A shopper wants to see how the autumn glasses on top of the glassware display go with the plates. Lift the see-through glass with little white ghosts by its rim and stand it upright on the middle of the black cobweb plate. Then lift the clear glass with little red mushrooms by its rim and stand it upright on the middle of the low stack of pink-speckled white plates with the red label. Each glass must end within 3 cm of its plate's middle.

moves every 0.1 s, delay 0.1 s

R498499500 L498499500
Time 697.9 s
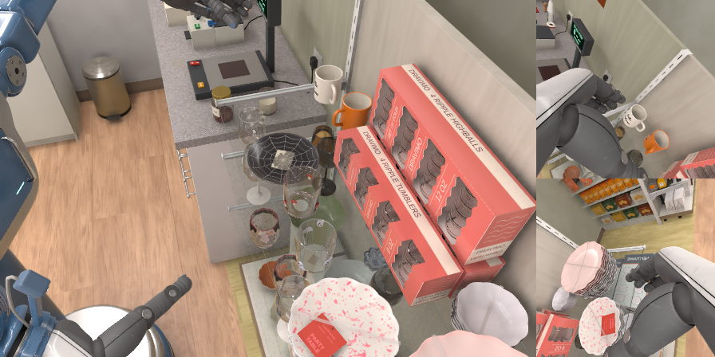C548 R480647309569545556540540418136t521485675i530648677m506649678r482650673l460647646e369670225 L484630500581553475487474404136t521515675i530352677m506351678r482350673l460353646e363610571

L499499501t500497501i500503501m500504500r500504500l500503501
L500500502t500493501i500507501m500507500r500507500l500505503
L500501502t500490501i500510501m500510500r500510500l500507504
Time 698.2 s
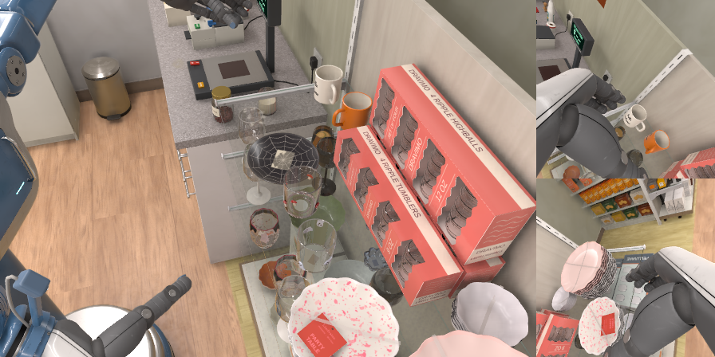C548 R480647309569545556540540418136t521485675i530648677m506649678r482650673l460647646e369670225 L484630500581553475487474404136t521515675i530352677m506352678r482351673l460354646e363610571

Lt500490500i500510500m500510500r500510500
Lt500490500i500509500m500511500r500511500l501506503
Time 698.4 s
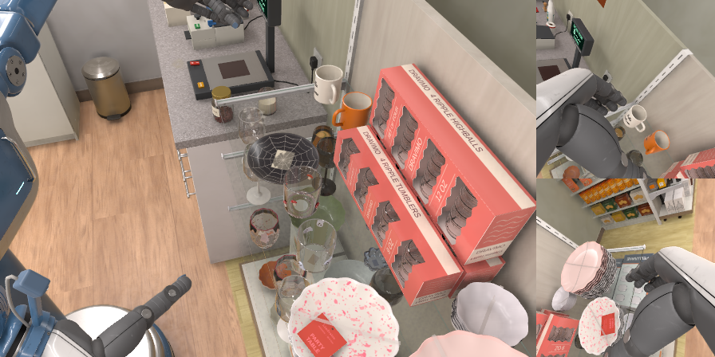C548 R480647309569545556540540418136t521485675i530648677m506649678r482650673l460647646e369670225 L485630501581553475487474404128t522508677i530360678m506358678r482358673l460358649e363611571

Lt500490500i500510500m500511500r500510500l501506503
Lt500490500i500510500m500511500r500510500l500508503
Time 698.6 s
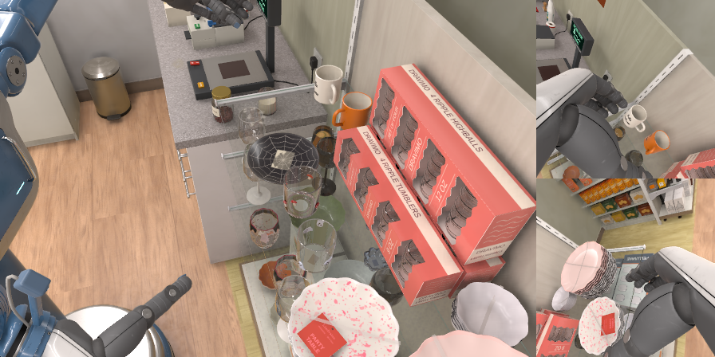C548 R480647309569545556540540418136t521485675i530648677m506649678r482650673l460647646e369670225 L485630501581553475487474404112t522500677i530367678m506367678r482367673l461363651e363611571

L498498500t500489500i500510500m500510500r500510500l500508503
Lt500489500i500510500m500510500r500511500l500507502
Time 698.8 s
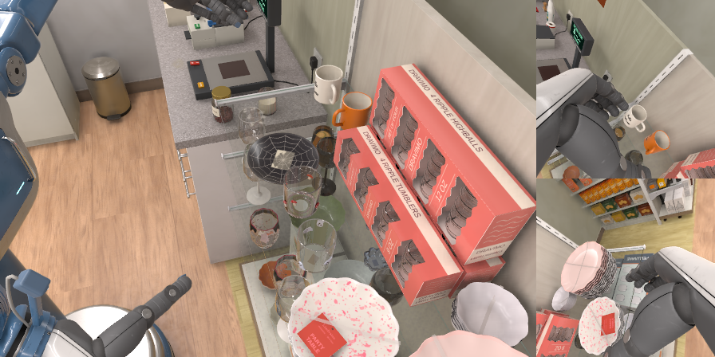C548 R480647309569545556540540418136t521485675i530648677m506649678r482650673l460647646e369670225 L485630501581553475487474404101t522495677i530373678m506373678r482371673l461367653e363611571

Lt500489500i500510500m500510500r500511500l500508501
Lt500490500i500511500m500511500r500511500l500509501
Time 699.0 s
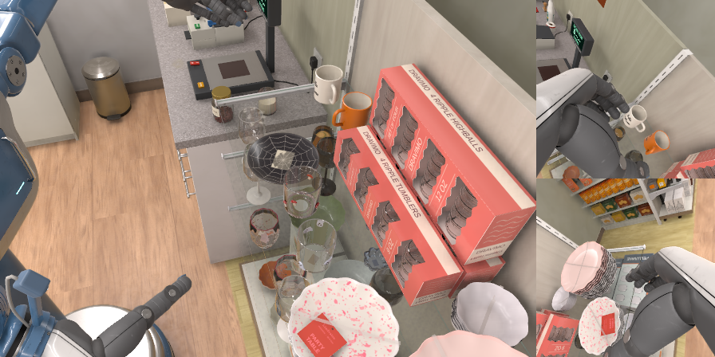C548 R480647309569545556540540418136t521485675i530648677m506649678r482650673l460647646e369670225 L485630501581553475487474404088t522488677i530379678m506379678r482378673l461372654e363611571

L498500501t500498500i500504500m499500500r500505500l500509500
L499501502t500495500i500503500m500502500r500505500l500510500
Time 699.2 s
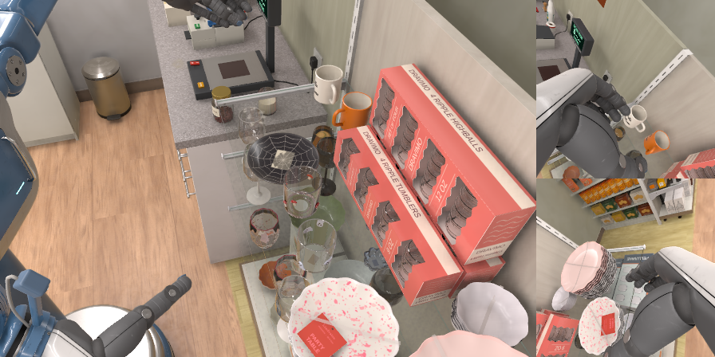C548 R480647309569545556540540418136t521485675i530648677m506649678r482650673l460647646e369670225 L485630501581553475487474404071t522480677i530388678m506387678r482387673l461380655e363611571

L500501503499501501500t500501500i500502500m500502500r500501500l500501500
L501502504t500497500i500504500m500505500r500503500l500501500
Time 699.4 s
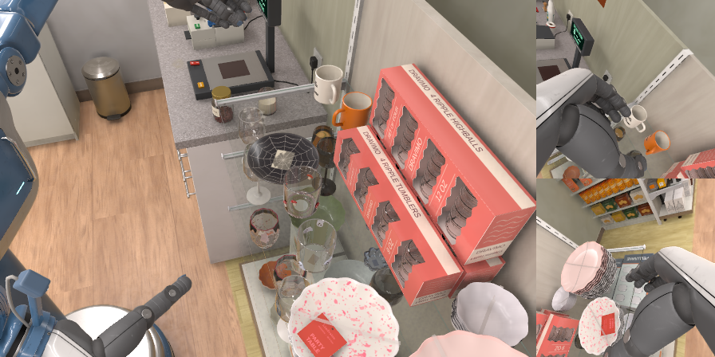C548 R480647309569545556540540418136t521485675i530648677m506649678r482650673l460647646e369670225 L485631501581553475487474404071t522479677i530388678m505386678r482389673l461386655e363613572

L501503506499501501500t500499500i500502500m500501500l500503500e498503501
L501505507499501501500t500487499i500507499m500503500l500504500e498505501
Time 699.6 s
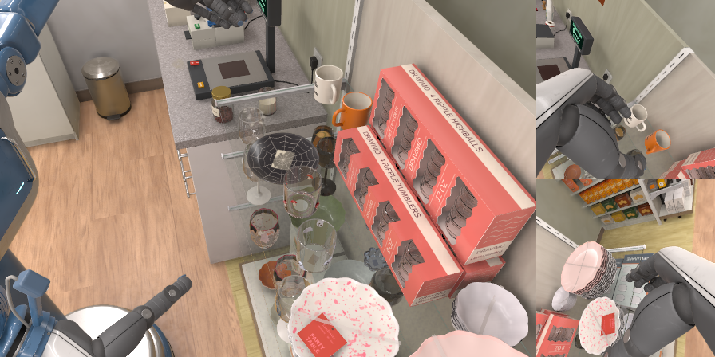C548 R480647309569545556540540418136t521485675i530648677m506649678r482650673l460647646e369670225 L486631502580554474487473405068t522479677i530391678m505389678r482390673l461385655e362614572

L502506507498502502500t500499500i500501500m500502500l500501500e498508502
L503507508498502502500t500499500i500501500m500501500l500501500e499510502
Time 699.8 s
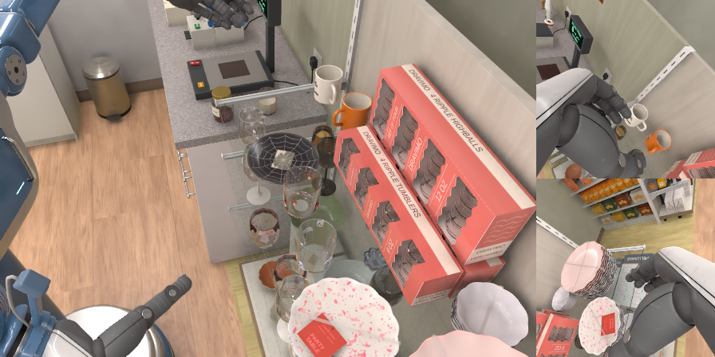C548 R480647309569545556540540418136t521485675i530648677m506649678r482650673l460647646e369670225 L486632503579554473486473405063t522476677i530392678m506389678r482391673l461388655e362616573

L504508508498502502500t500503500i500497500m500501500e499510502
L505510508498503502500e500514502
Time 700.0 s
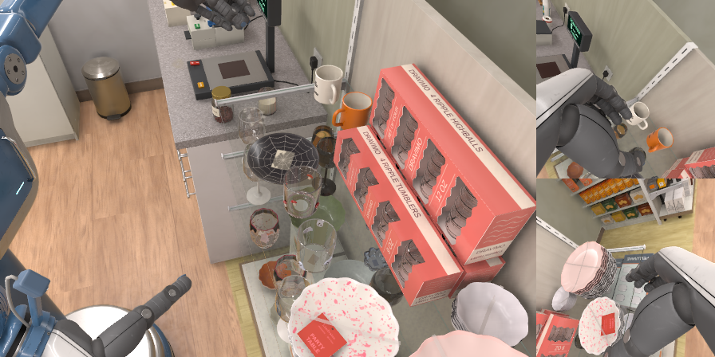C548 R480647309569545556540540418136t521485675i530648677m506649678r482650673l460647646e369670225 L487635505578556470485470406061t521475677i530393678m506391678r482391673l461388655e361621574

L506511507497504503500i500499500e501516502
L507511507497504503500e501515502
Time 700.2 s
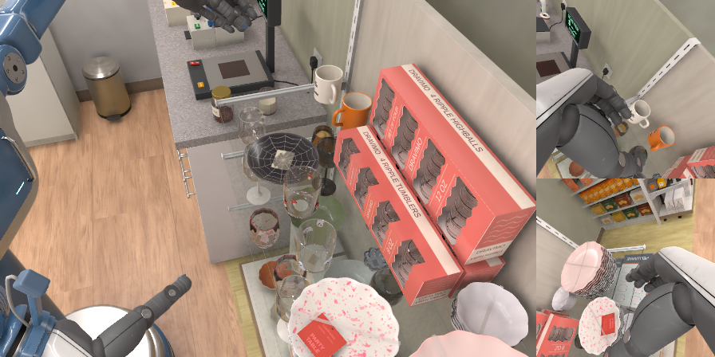C548 R480647309569545556540540418136t521485675i530648677m506649678r482650673l460647646e369670225 L489637507576556467483468407062t522475676i530392678m506392678r482391673l461389655e362625574

L508513506497505502500e500517502
L509514504497506502500e503520501
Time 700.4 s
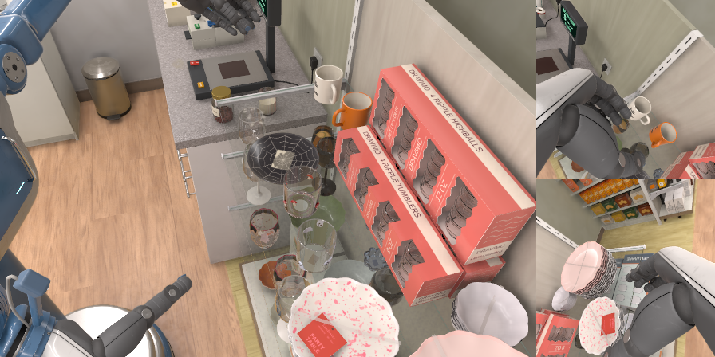C548 R480647309569545556540540418136t521485675i530648677m506649678r482650673l460647646e369670225 L491640508573557463481466408062t522475676i530392678m506392678r482391673l461389655e362630575

L510516501497506502500e504520500
L511518500497507502500e505518499
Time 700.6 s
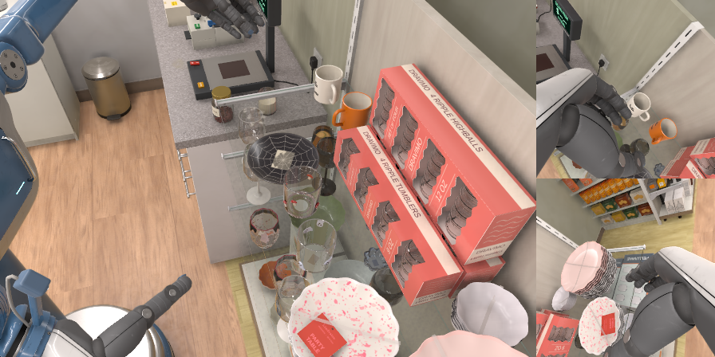C548 R480647309569545556540540418136t521485675i530648677m506649678r482650673l460647646e369670225 L493643508570558458477463410062t522475676i530392678m506392678r482391673l461389655e363636575

L512518497497508502500e508521500
L513516494496508501500e510521498
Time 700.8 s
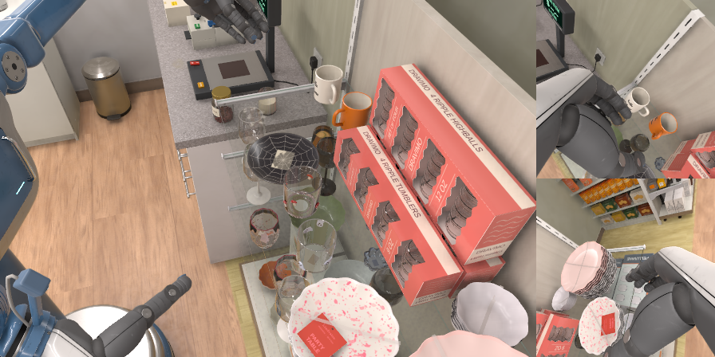C548 R480647309569545556540540418136t521485675i530648677m506649678r482650673l460647646e369669225 L496647508567558453472461412062t522475676i530392678m506392678r482391673l461389655e365641575

L515518489496510501500e513524497
L517519487497511501500e517524495
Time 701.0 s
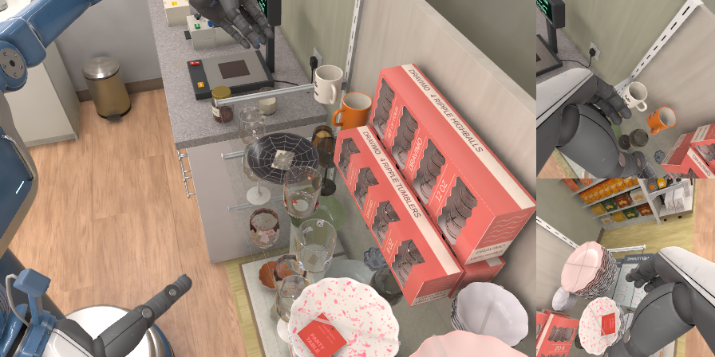C548 R480647309569545556540540418136t521485675i530648677m506649678r482650673l460647646e369669225 L498650506564557449469459414062t522475676i530392678m506392678r482391673l461389655e366644574

L517518484498511500500e519528494
L517517479498511500500e523530492
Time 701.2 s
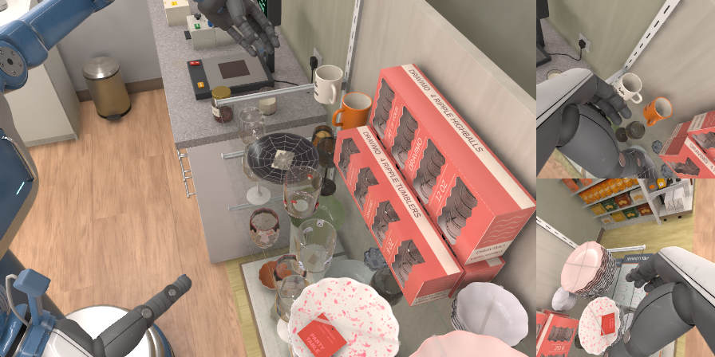C548 R480647309569545556540540418136t521485675i530648677m506649678r482650673l460647646e369670225 L502654503559557442463456418062t522475676i530392678m506392678r482391673l461389655e369648574

L518516475498512499500e527530489
L519513471498513498500e528527488
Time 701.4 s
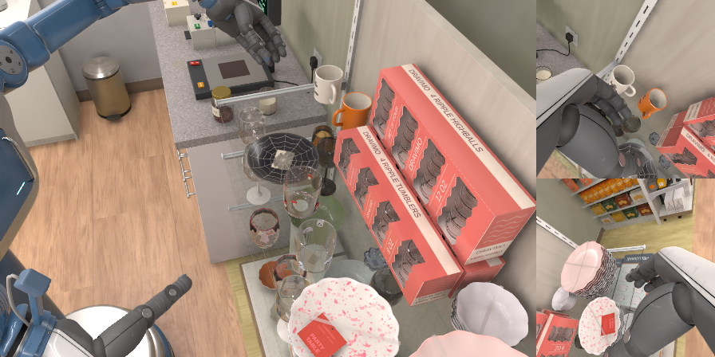C548 R480647309569545556540540418136t521485675i530648677m506649678r482650673l460647646e369670225 L506659497552556435454454424062t522475676i530392678m506392678r482391673l461389655e375656571

L520513467498514498500e529526487
L520511464499514498500e532523485
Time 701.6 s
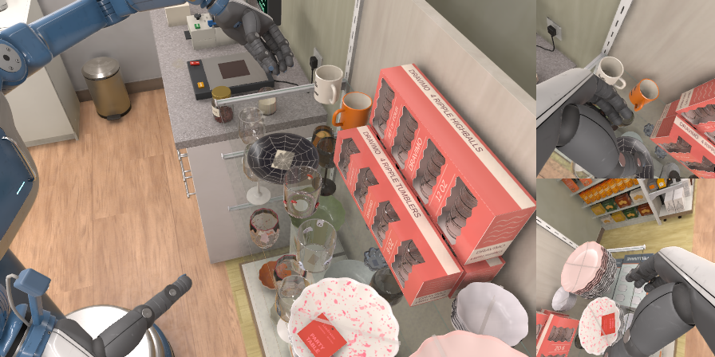C548 R480647309569545556540540418136t521485675i530648677m506649678r482650673l460647646e369670225 L510662491545555430446454429062t522475676i530392678m506392678r482391673l461389655e381661569

L520509461500514497500e534520483
L519508458500514496500e534517482
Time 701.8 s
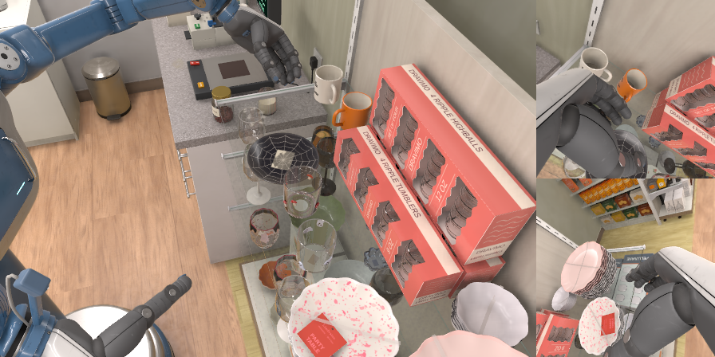C548 R480647309569545556540540418136t521485675i530648677m506649678r482650673l460647646e369670225 L514664485540554426440454434062t522475676i530392678m506392678r482391673l461389655e384663567

L518506456501514496500e535514481
R498499499 L516504455501513495500e535510480
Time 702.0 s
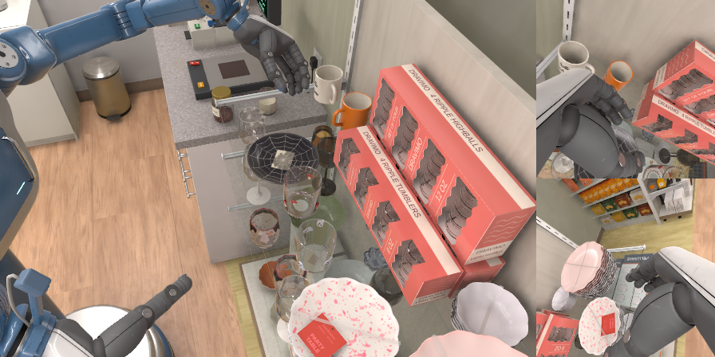C548 R480647309569545556540540418136t521485675i530648677m506649678r482650673l460647646e369670225 L519667473531553421431456443062t522475676i530392678m506392678r482391673l461389655e394668562

L515502454502513495500e534508480
L514502453502513495500e534506479
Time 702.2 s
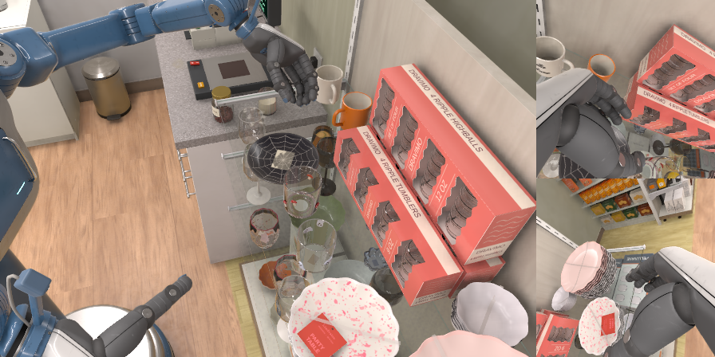C548 R480647309569545556540540418136t521485675i530648677m506649678r482650673l460647646e369670225 L521668466526553419426458448062t522475676i530392678m506392678r482391673l461389655e398669560

L513500453502514494500e534503478
L512498453503513494500e532502478
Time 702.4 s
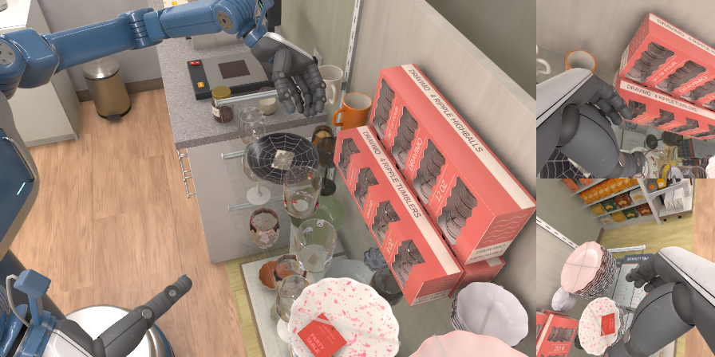C548 R480647309569545556540540418136t521485675i530648677m506649678r482650673l460647646e369670225 L524669456519554418419461455062t522475676i530392678m506392678r482391673l461389655e404670556

L510497454503512494500e532499477
L508496455503512494500e530496478
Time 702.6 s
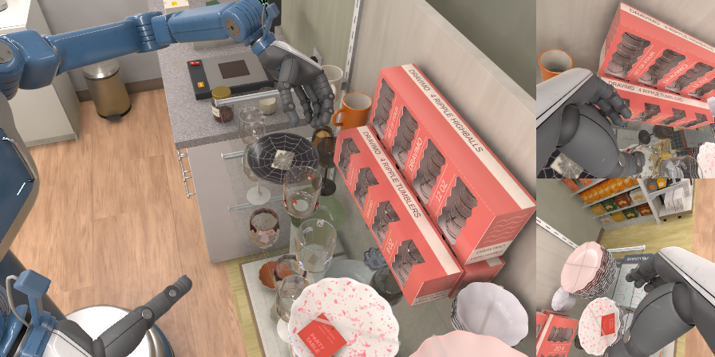C548 R480647308569545556540540418136t521485675i530648677m506649678r482650673l460647646e369670225 L527669446513555417414465463062t522475676i530392678m506392678r482391673l461389655e411670551

L507497458504511494500e528495479
L506496460504510494500e527493479
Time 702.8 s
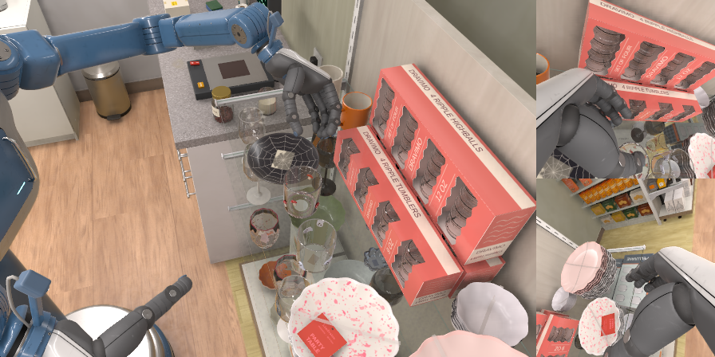C548 R480647308569545556540540418136t521485675i530648677m506649678r482650673l460647646e369670225 L529669437507556418409469471062t522475676i530392678m506392678r482391673l461389655e417669547

L505496462504509494500e525493479
L504495464504509494500e523493480
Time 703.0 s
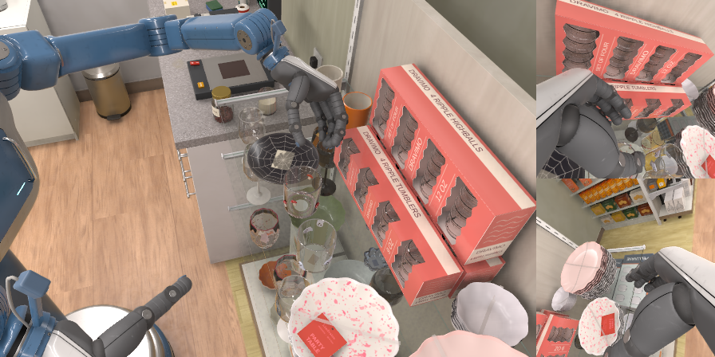C548 R480648308569545556540540418136t521485675i530648677m506649678r482650673l460647646e369670225 L530668426502559420405475479062t522475676i530392678m506392678r482391673l461389655e425666541

L503495467504509494500e521492481
L502496471503508495500e518493483
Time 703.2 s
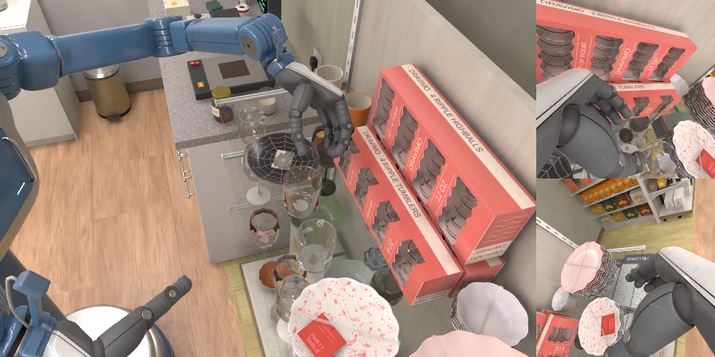C548 R480647308569545556540540418136t521485675i530648677m506649678r482650673l460647646e369669225 L531668420500561421404478484062t522475676i530392678m506392678r482391673l461389655e427665539

L501495474503507495500e516493484
L500496477503506495500e515492485
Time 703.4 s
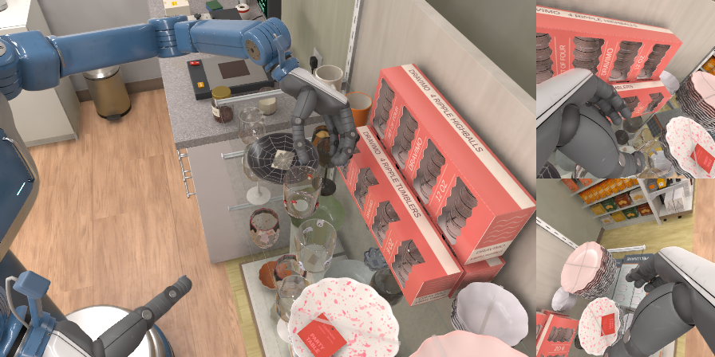C548 R480647308569545556540541418136t521485675i530648677m506649678r482650673l460647646e369669225 L532667412496564423402483491062t522475676i530392678m506392678r482391673l461389655e432662534

L500496480503505496500e513492487
L500497483502504497500e511495488
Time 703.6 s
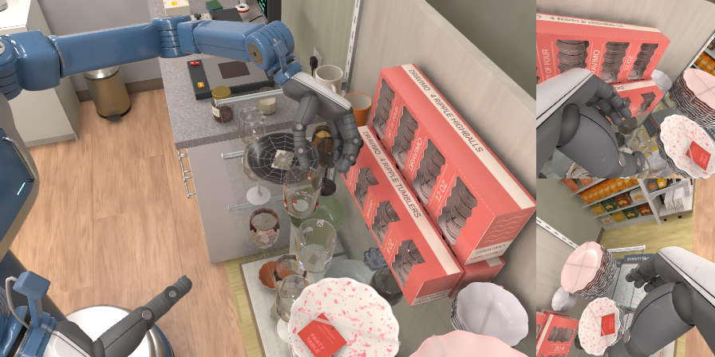C548 R480647308569545556540541418136t521485675i530648677m506649678r482650673l460647646e369669225 L532667408495565424401486495062t522475676i530392678m506392678r482391673l461389655e434661533

L500497486502503497500e510495489
L499497490502502497500e508496491
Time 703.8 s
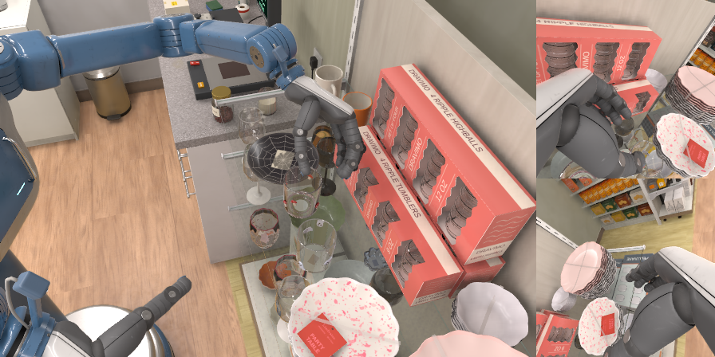C548 R480647308569545556540541418136t521485675i530648677m506649678r482650673l460647646e369670225 L532666403493567426401489498062t522475676i530392678m506392678r482391673l461389655e437659530

L499498493501502498500e506497493
L498498496
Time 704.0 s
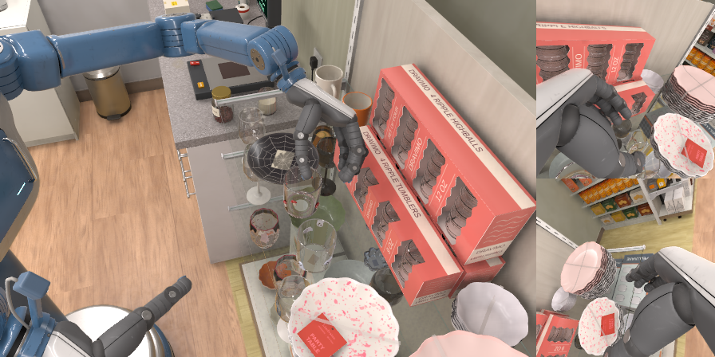C548 R480648308569545556540541418136t521485675i530648677m506649678r482650673l460647646e369670225 L532666402494569427400490500062t522475676i530392678m506392678r482391673l461389655e437658529

L498498499
hold
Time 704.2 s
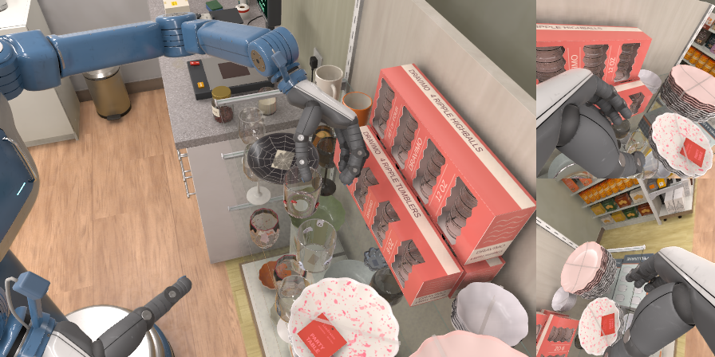C548 R480647308569545556540541418136t521485675i530648677m506649678r482650673l460647646e369669225 L532666401493568427400491501062t522475676i530392678m506392678r482391673l461389655e438658529

hold
hold
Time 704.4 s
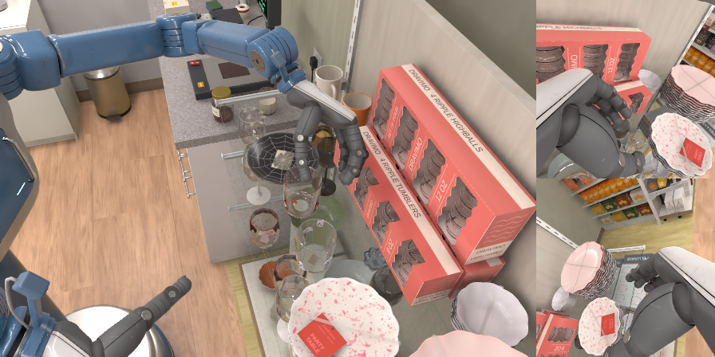C548 R480647308569545556540541418136t521485675i530648677m506649678r482650673l460647646e369669225 L532666401493568427400491500062t522475676i530392678m506392678r482391673l461389655e438658529

hold
L498498502
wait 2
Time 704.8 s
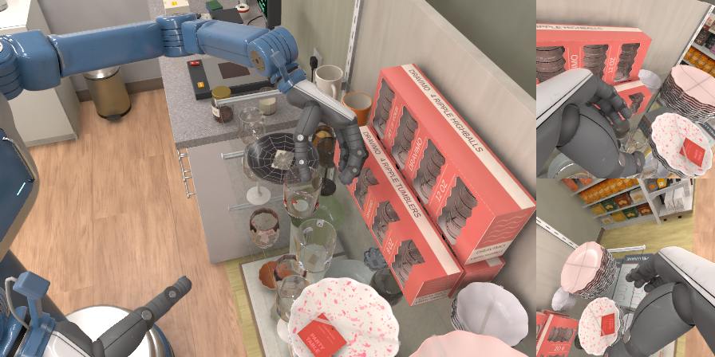C548 R480648308569545556540541418136t521485675i530648677m506649678r482650673l460647646e369669225 L532666401493568427400491500062t522475676i530392678m506392678r482391673l461389655e437658529

L498498501
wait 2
L500504499t500497500i500504500m500504500r500504500l500504500
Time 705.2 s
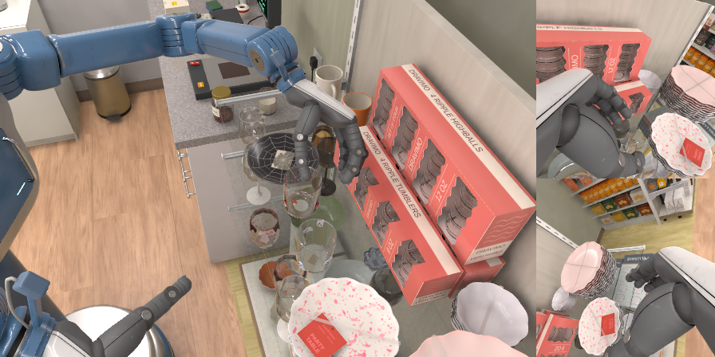C548 R480647308569545556540541418136t521485675i530648677m506649678r482650673l460647646e369669225 L532666401493568427400491500062t522475676i530392678m506392678r482391673l461389655e437658529

L503511496t500496500i500505500m500505500r500505500l500505500
L508521491t500496500i500505500m500505500r500505500l500505500
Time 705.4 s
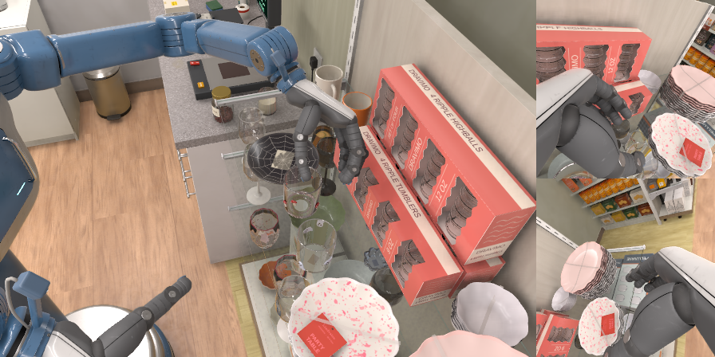C548 R480647308569545556540541418136t521485675i530648677m506649678r482650673l460647646e369669225 L532667400493568427400491500058t522474676i530394678m506394678r482393673l461391655e438659528

L512528487501500499500t500496500i500505500m500505500r500505500l500505500
L512533485i500505500m500505500r500505500l500505500
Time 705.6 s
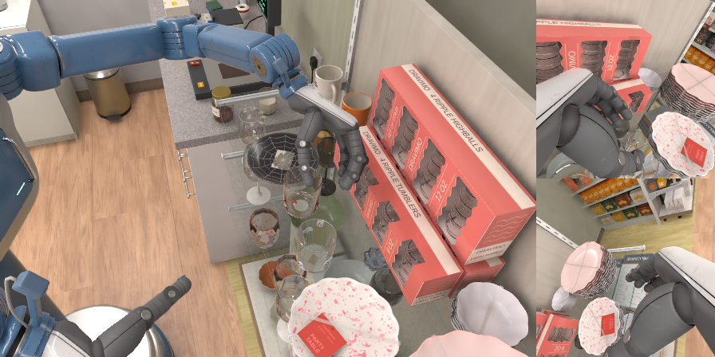C548 R480647308569545556540540418136t521485675i530648677m506649678r482650673l460647646e369670225 L534670399493568427400491501054t522471676i530397678m506397678r482396673l461394655e438660527

L510533483t500497500i500505500m500505500r500505500l500505500
L506531482t500497500i500505500m500505500r500505500l500505500e507515483
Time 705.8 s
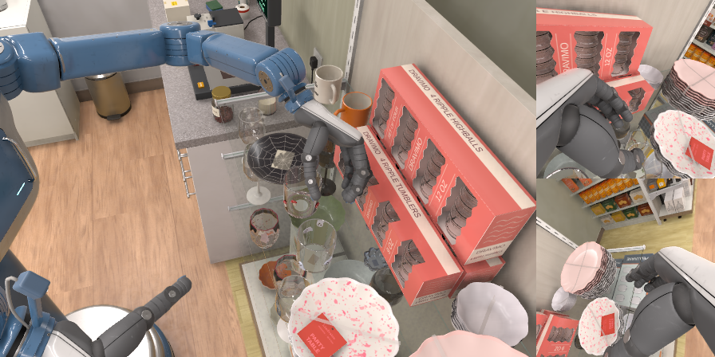C548 R480648308569545556540541418136t521485675i530648677m506649678r482650673l460647646e369670225 L536677395493569428400491501048t522469676i530400678m506400678r482399673l460397655e440663524

L501530481t500496500i500505500m500505500r500505500l501505500e506515484
L499527483t499496500i500505500m500505500r500505500l501505500e505513486
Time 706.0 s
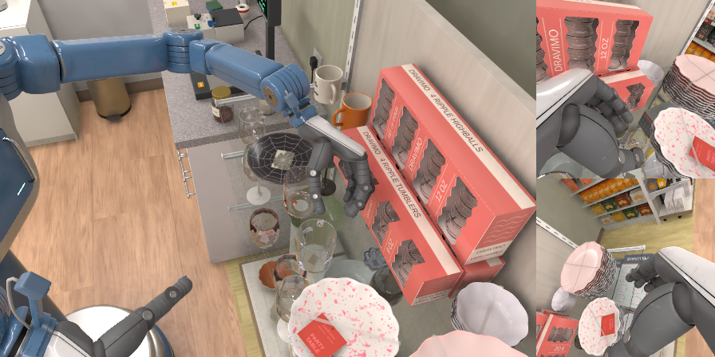C548 R480648308569545556540541418136t521485675i530648677m506649678r482650673l460647646e369669225 L538686390493569428400491501042t522467676i530404678m506404678r482403673l460401655e442668519

L498525487t499496500i500505500m500505500r500505500l500505500
L499520492t500496500i500505500m500505500r500505500l500505500
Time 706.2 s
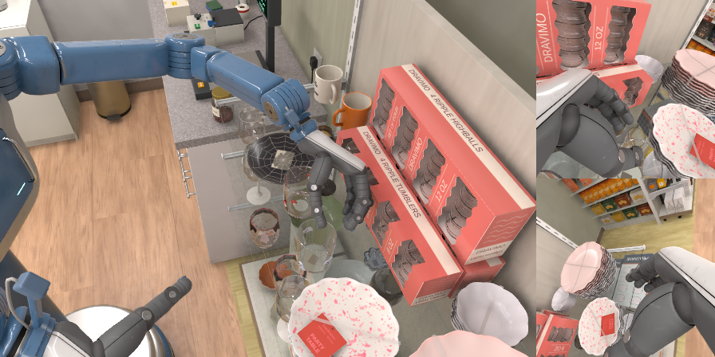C548 R480648308569545556540541418136t521485675i530648677m506649678r482650673l460647646e369669225 L538691387493569428400491501038t522465676i530406678m506406678r482405673l461403655e442669518

L499517497t500496500i500505500m500505500r500505500l500505500
L499511500t500496500i500505500m500505500r500505500l500505500
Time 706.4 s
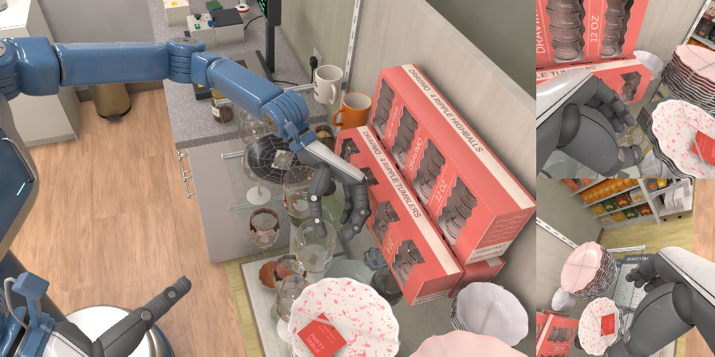C548 R480647308569545556540541418136t521485675i530648677m506649678r482650673l460647646e369669225 L538696385493569428400492501031t521462676i530410678m506410678r482409673l461407655e442672516

L499504501t500496500i500505500m500505500r500505500l500505500
Lt500495500i500505500m500505500r500505500l500505500
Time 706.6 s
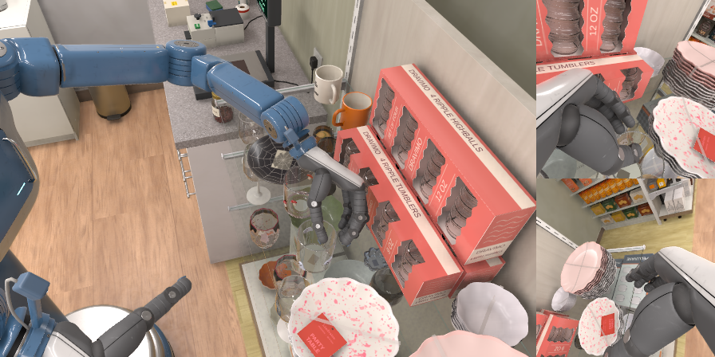C548 R480648308569545556540541418136t521485675i530648677m506649678r482650673l460647646e369669225 L538698385494569428400492501027t521461676i530413678m506413678r482412673l461410655e442673516

Lt500495500i500506500m500505500r500505500l500505500
Lt500495500i500506500m500505500r500505500l500505500
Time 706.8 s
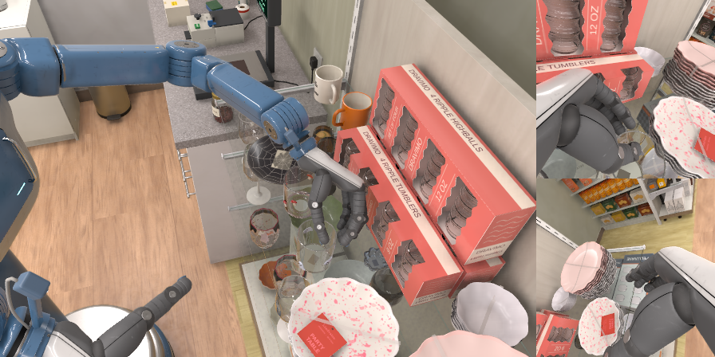C548 R480648308569545556540541418136t521485675i530648677m506649678r482650673l460647646e369669225 L538698385494569428400492501021t521458677i530416678m506416678r482415673l461413655e442673516

Lt500495500i500506500m500505500r500505500l500505500
Lt500495500i500506500m500505500r500505500l500505500
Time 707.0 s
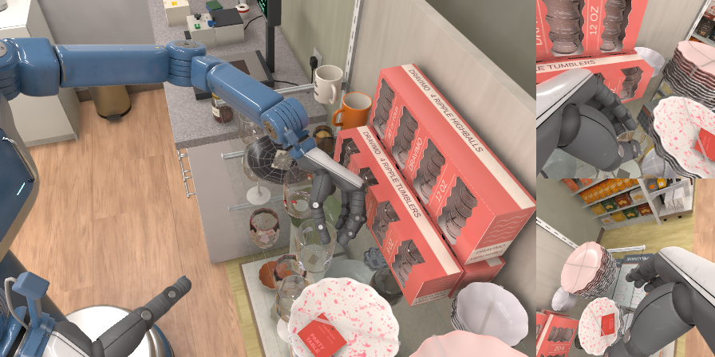C548 R480647308569545556540541418136t521485675i530648677m506649678r482650673l460647646e368669225 L538698385494569428400492501013t522454677i530421678m506420678r482419673l461417655e442673516

Lt500495500i500505500m500505500r500505500l500505500
Lt500495500m500501500r500505500
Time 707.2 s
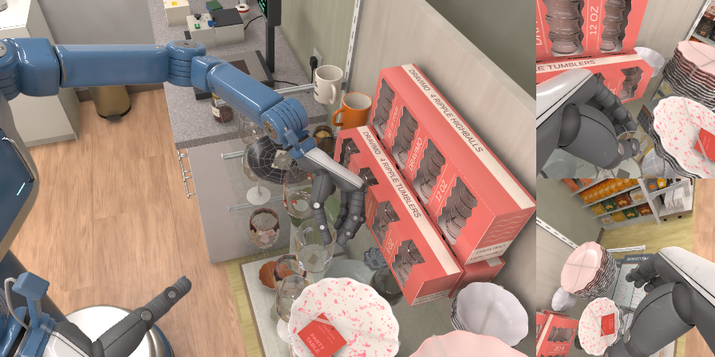C548 R480648308569545556540541418136t521485675i530648677m506649678r482650673l460647646e368669225 L538698385494569428400492501006t522451677i530424679m506423678r482422673l460420655e442673516

Lt500495500r500503500
Lt500494498i500504498m500503498r500504500l501503500
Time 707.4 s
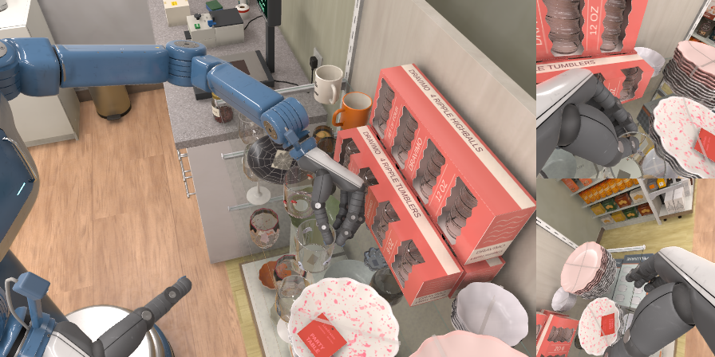C548 R480648308569545556540541418136t521485675i530648677m506649678r482650673l460647646e369669225 L538698385494569428400492501003t522449677i530426679m506424678r482425673l460422655e442673516

Lt501486495i499509496m500507497r500504500l500504500
Lt502482493i499511495m501509496
